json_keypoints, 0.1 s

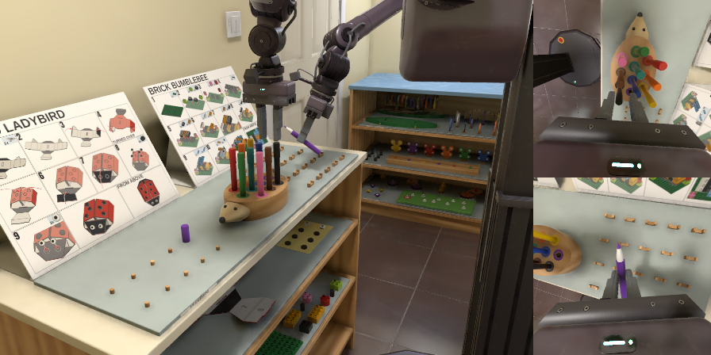R 394 -259 110, 38 15 -91, 12 -99 -12, 13. L 414 -33 183, 0 0 -100, 98 -20 0, 26. Base. Camera 108 920 468, 29 -88 -36, -95 -30 -3
{"right": {"points": [348.4, -277.4, 219.8, 392.1, -243.0, 112.3, 395.9, -275.1, 108.4]}, "left": {"points": [413.8, -33.0, 302.6, 436.8, -37.4, 182.7, 391.8, -28.3, 182.5]}, "base": [0.0, 0.0, 0.000]}

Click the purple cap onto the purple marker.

{"right": {"points": [342.7, -258.4, 221.7, 401.2, -224.8, 121.9, 405.0, -244.3, 119.7]}, "left": {"points": [437.2, 10.5, 305.1, 462.0, 5.4, 185.1, 413.0, 15.3, 185.0]}}
